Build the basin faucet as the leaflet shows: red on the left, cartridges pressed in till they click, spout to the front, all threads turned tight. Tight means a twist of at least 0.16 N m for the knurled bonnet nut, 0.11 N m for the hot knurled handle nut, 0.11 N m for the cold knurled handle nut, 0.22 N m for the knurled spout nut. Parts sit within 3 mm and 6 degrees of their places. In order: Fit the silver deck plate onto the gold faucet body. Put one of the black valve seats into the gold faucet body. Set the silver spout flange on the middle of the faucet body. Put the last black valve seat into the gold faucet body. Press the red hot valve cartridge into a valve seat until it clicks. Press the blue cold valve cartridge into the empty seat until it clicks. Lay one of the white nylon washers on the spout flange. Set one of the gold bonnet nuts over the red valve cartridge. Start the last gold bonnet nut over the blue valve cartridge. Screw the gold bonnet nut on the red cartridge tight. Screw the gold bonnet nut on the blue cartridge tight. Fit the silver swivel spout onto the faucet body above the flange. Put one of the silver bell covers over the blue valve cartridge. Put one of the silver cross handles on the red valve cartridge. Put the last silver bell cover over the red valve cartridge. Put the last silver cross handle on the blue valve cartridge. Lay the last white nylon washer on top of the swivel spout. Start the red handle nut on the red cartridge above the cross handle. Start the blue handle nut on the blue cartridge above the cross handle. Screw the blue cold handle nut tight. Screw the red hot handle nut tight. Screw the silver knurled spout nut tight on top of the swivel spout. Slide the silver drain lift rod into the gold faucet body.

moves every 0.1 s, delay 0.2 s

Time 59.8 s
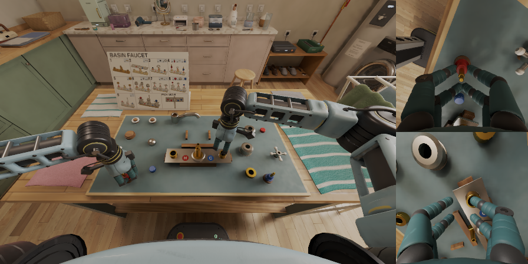C551 R522615328500600500457500410029t519477631i519522631m481523631r481477631e592557298 L434622301500600500455500590013t519514630i519485630m481495627r481506627e372551259 E500551

R497492495
R493492492
R490495489
R490498489
R492500490
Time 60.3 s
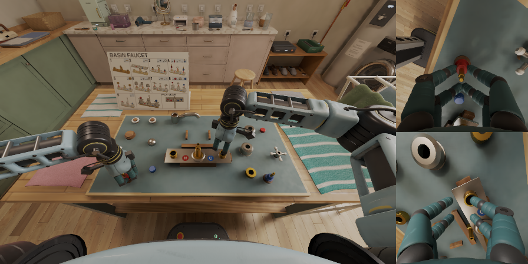C551 R521613326500600500457500410029t519477631i519522631m481523631r481477631e591556298 L434622301500600500455500590013t519514630i519485630m481495627r481506627e372551259 E500551

R496500494
hold
hold
hold
hold
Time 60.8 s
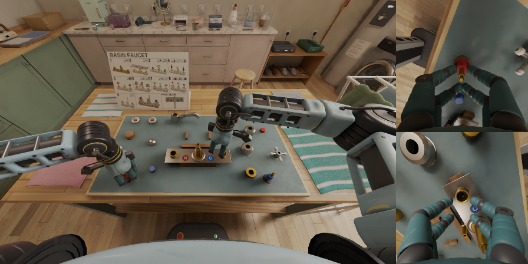C551 R518613323500600500457500410029t519477631i519522631m481523631r481477631e590557299 L434622301500600500455500590013t519514630i519485630m481495627r481506627e372551259 E500551

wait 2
R505495496 L500493499
R512491493 L501486499
R525490486 L505479501e501491503
R538491479t500498500i500503500m500502500r500498500 L512475504500501500500
R549493474 L526475511500505500500
R556493470 L539477518500508500500
R560493468499501500500 L551481524500513500500
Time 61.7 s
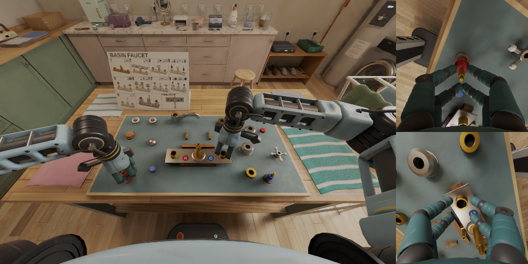C551 R527610319500600500457500410031t519476631i519523631m481524631r481476631e602555291 L436615302500600500456500590013t519514630i519485630m481495627r481506627e374548262 E500551

R560493468 L558485527500516500500e542478562
R555494469 L562489528500517499500e549480559
R549495472 L562491528501517499500
R537497478 L558493527501515499500
R526500485 L551497524501513499500
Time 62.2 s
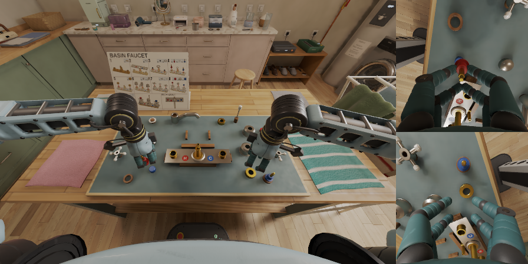C551 R551607306499600500456500410034t519475631i519525631m481525631r481475631e619554266 L458608313499600499475501597013t519514630i519485630m481495627r481506627e391539287 E500551

R514503492 L537504518
R506504496 L523510511501505499500
R501503498 L510511505
L503508501
L500505499
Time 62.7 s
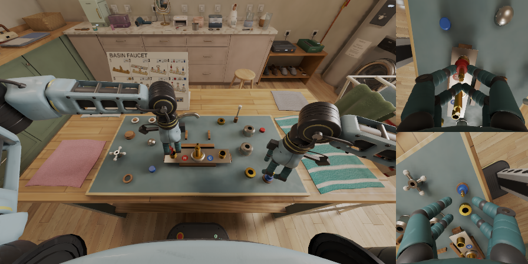C551 R560608301500600500456500410034t519475631i519525631m481525631r481475631e622553257 L475608321499600499489501599013t519514630i519485630m481495627r481506627e404539297 E500551

L499502499
hold
hold
hold
hold
hold
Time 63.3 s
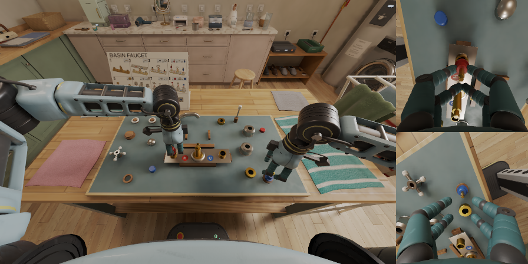C551 R560608301500600499456499410034t519475631i519525631m481525631r481475631e622553257 L476611322500600500490500599013t519514630i519485630m481495627r481506627e405540298 E500551

L498499499
R499499499
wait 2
R499506498 L499501499
R499514498 L499503499
R499524498 L499504498
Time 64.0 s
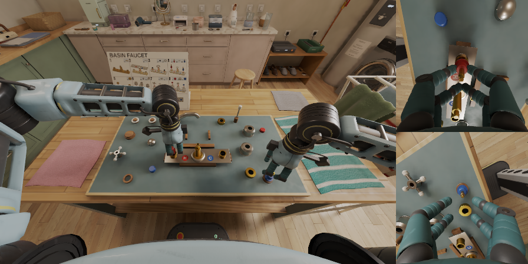C551 R560608301500600499456499410034t519475631i519525631m481525631r481475631e622553257 L476610322500600500490500599013t519514630i519485630m481495627r481506627e405540298 E500551

R499529498 L500504499
R499527499 L500506499
R499522498t500505500i500495500m500494500r500505500 L500507499
R499515498t500511500i500489500m500488500r500511500 L499508499
R499509499t500511500m500488500r500511500 L499507499
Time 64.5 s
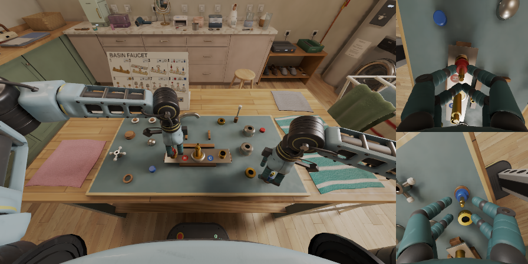C551 R560619301500600499456499410034t519475631i519525631m481525631r481475631e622555258 L476613322500600500490500599013t519514630i519485630m481495627r481506627e405541298 E500551

Rm500496500 L499507499
Rt500504499i500494499m500493498r500506499 L499506499t500487495
Rt500508497i500486495m500487495r500512495 L499506499
Rt500513494i500479490m500479490r500519491 L499508499
Rt500513494i500479490r500517491 L499509499
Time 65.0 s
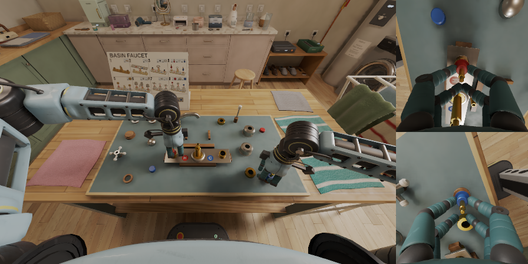C551 R559622301500600499456499410015t519485631i519516631m481514631r481487631e621557258 L476615322500600500490500599013t519514630i519485630m481495627r481506627e405542299 E500551

Rt500515494i500478490m500486493r500514493 L499510499
L498510499
Rr500513494
hold
hold
L498507499
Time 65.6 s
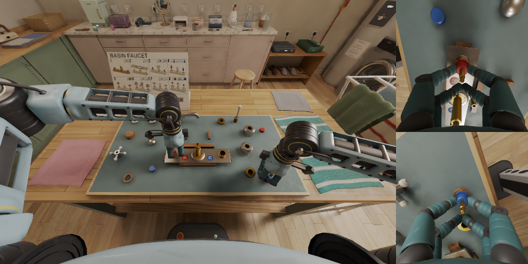C551 R559622302500600500456500410013t519486630i519515630m481505628r481494628e621557259 L476616323499600500490500599012t519514630i519486630m481495627r481506627e405542300 E500551

L498504499
L498501499
L498498499
L499497499
L499496499
L499496499
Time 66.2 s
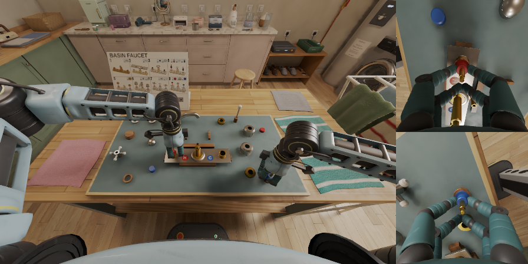C551 R559622301500600499456499410013t519486630i519515630m481505628r481494628e621557258 L476615322499600500490500599013t519514630i519485630m481495627r481506627e405542299 E500551

hold
hold
L499499498
hold
hold
L499499499
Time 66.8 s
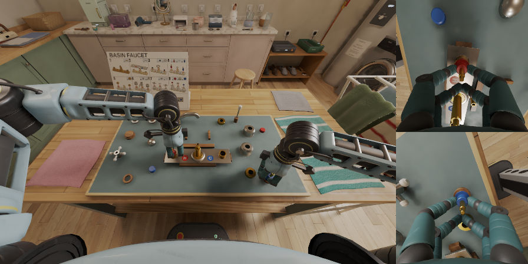C551 R559622301500600499456499410013t519486630i519515630m481505628r481494628e622556258 L476615322500600500490500599013t519514630i519485630m481495627r481506627e405542298 E500551

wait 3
Rm500488493r500512493 Lm500511494r500489494
Rm500489493r500511493 Li500521491m500510495r500490495
R499496499m500488493r500512493 Lt500494498i500510497m500504498r500496498
R499489499m500489493r500511493 Lt500501500i500499500m500498500r500502500
R497482500m500488494r500512494 Lt500503500i500498500m500495500r500505500
R492477502 Lt500504500i500496500m500494500r500506500
R481475508500497500500 L499494499t500508500i500492500m500487502r500512502
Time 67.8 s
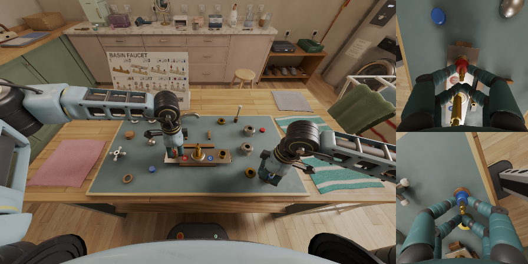C551 R559620301500600500456500410013t519486630i519515631m481505627r481494627e622556258 L476615322500600500490500599016t519516631i519484631m481493627r481507627e405542298 E500551

R467476515500494500500 L499486499t500508500m500487503r500513503
R454480522500489500500 L497474502t500505500i500495500m500488503r500511503
R444484526500485500500 L493464507r500507502
R439487528500483500500e456498565 L484463519m500495501r500504501
R437490528501482500500e450497560 L474468533500501500500t500502501i500498500m500496501r500504501
